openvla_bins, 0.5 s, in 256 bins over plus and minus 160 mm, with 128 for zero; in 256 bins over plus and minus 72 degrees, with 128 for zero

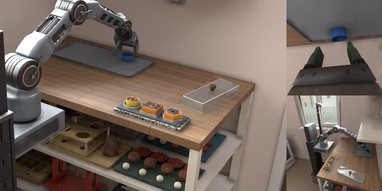R -69 -227 2239, 14 47 87, -95 -19 26, 68. Base. Camera 827, 7 -90 -42

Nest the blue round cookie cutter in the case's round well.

125 120 164 127 128 128 186 128 128 128
